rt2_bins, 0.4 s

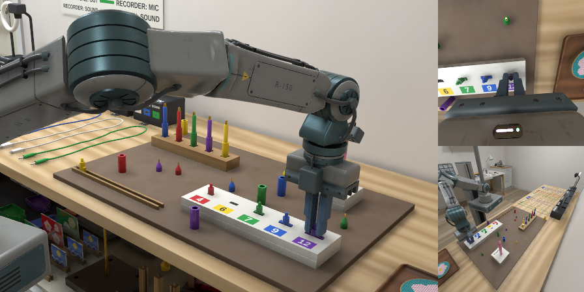R 370 -531 859, 0 0 -100, -24 -97 0, 10. Camera -398 -722 1281, 84 41 -35, 45 -89 3

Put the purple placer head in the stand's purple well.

0 128 128 129 128 128 128 176
